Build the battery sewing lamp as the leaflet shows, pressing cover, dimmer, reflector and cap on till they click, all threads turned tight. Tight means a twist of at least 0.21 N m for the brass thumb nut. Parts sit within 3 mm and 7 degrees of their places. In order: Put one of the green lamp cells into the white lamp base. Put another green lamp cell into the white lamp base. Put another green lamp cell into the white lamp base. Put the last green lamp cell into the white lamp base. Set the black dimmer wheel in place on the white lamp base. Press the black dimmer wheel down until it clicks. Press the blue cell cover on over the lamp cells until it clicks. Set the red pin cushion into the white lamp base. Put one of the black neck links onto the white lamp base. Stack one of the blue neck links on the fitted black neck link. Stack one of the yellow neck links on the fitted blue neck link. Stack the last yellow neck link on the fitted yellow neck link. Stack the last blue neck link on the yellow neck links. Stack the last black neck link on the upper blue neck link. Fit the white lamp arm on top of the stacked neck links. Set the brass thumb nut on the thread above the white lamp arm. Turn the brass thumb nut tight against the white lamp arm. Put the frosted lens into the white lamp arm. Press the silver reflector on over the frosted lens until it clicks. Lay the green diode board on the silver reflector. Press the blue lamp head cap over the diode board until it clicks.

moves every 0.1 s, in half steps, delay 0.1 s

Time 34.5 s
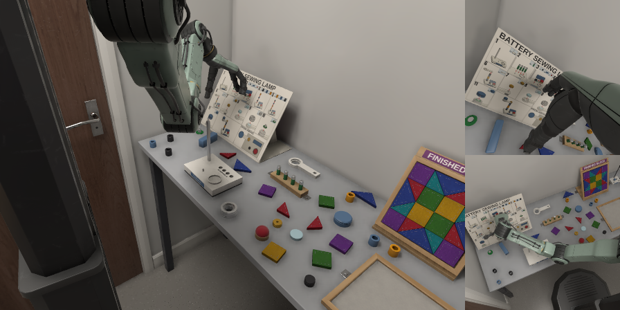C533 R494613541500600500588500548115t519487648i527625649m505626650r484626645e467592444

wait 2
Ri501500500m501500500r500488501
Ri502500500m502500500r500451492
Ri503500500m502500500r502430465
Rm502500500r503440438
Rr504472445
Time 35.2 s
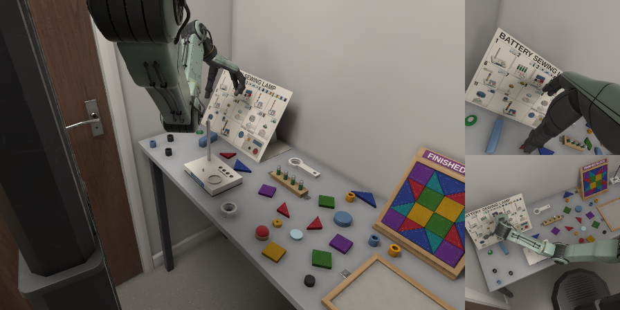C533 R494613541500600500588500548115t519487648i529625649m507626650r483576636e467592444

hold
Rr500500491
Ri500499500r500500497
R513502491t500504501i500494501m500496500
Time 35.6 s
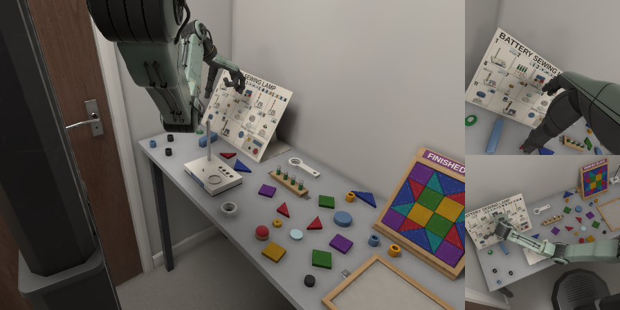C533 R494613541500600500588500548115t519487647i530625649m508626650r487548581e467592444

R533508475t500507501i500491501m500493500
R553512459t500510501i500489500m500490500
R570516447t500510500i500489500m500489500
R568516448t500510500i500490500m500489500
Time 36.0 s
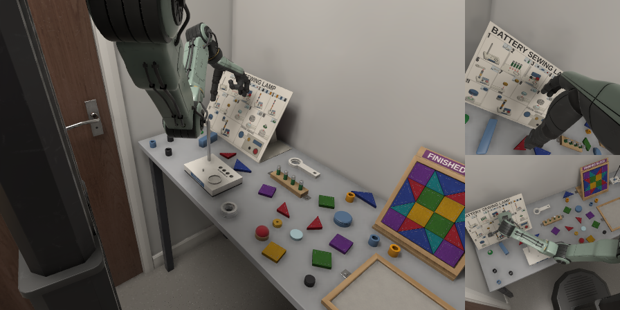C533 R501615536500600500588500548104t520494649i530615650m508619650r487548580e470595440

R553512459500502500500t500510500i500490500m500489500
R530508476t500511500i500489500m500489500
R510504492t500511500i500489500m500489500
Rt500511500i501489500m500489500
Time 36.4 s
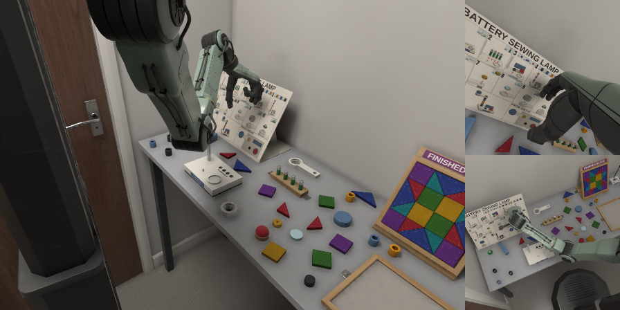C533 R513618527500600500588500547077t520507649i530602650m508605650r487548580e475599433

Rt500510500i500489500m500489500
Rt500510500i500489500m500489500
Rt500509500i500494500m500489500
Rt500509500i500495500m500495500 B499500501
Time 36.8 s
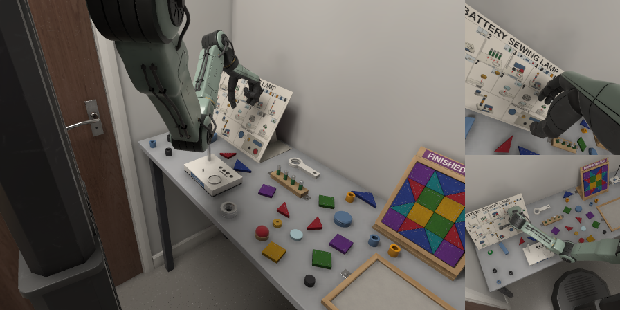C533 R513618527500600500588500547047t520521649i530586650m508589650r487548580e475599433

Rt500508500i500496500m500495500 B495500507
Rt500503500m500496500 B488500518
Ri500499500m500499500 B479499531
R492496498t500507499i500496499m500496499r500500499 B471499542
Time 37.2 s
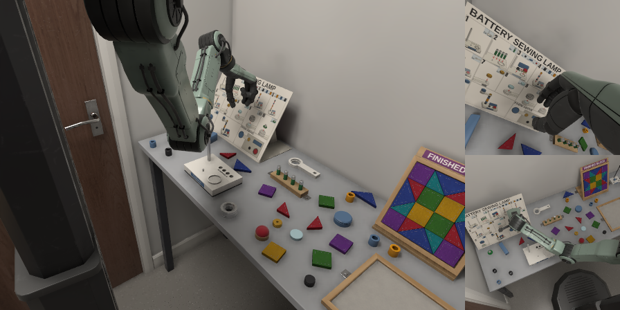C533 R507618528499600500587500550034t520529649i531582650m508583650r487548580e471599433

R490496498t500501500i500499500m500499500r499500500 B464498549
Rt500504499i500498499m500498499 B461498555
Rt500498500i500502500m500501500r500500501 B460498557
R500500498t500499500 B460498555
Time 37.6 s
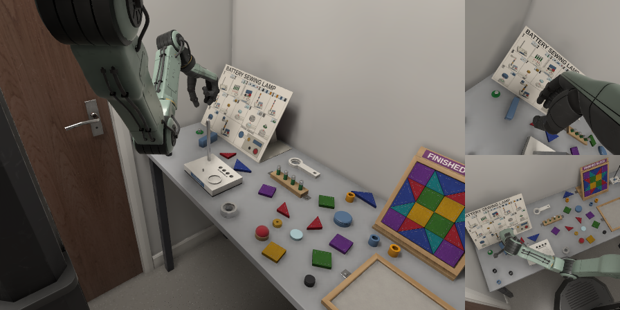C533 R469618526500600500578500562029t520532648i531580650m508581650r486548579e448599427

B463498552
B468498546
R502500500 B474499536
B482499524
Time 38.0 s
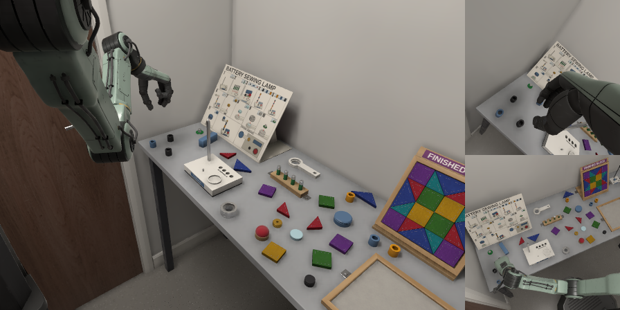C533 R428618518500600500567500574031t520531648i531581650m508581649r487548580e425599417

R508502502 B491500512
R509502504
hold
hold
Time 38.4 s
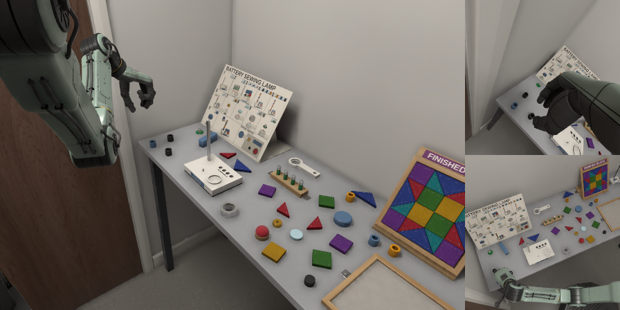C533 R418618515500600500564500577031t520531648i531581650m508581649r487548580e418599414

hold
hold
hold
hold
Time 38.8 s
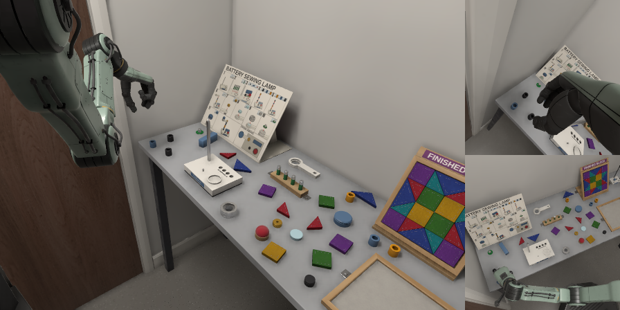C533 R418618515500600500564500577031t520531648i531581650m508581649r487548580e419599414

R508500502
R533498502
R566494501
R598492503
